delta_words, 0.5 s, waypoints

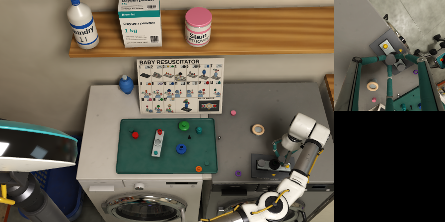R 456 1462 671, -1 100 0, -95 -1 -30, 27, tips 0 -17 198, 20 12 199, -16 10 199. Base. Camera 1564, -3 84 54, 100 4 0

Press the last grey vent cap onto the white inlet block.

R right 37 down 38 near 7 tipaway 0 close 15t501517494i473484488m525487490 B500500500
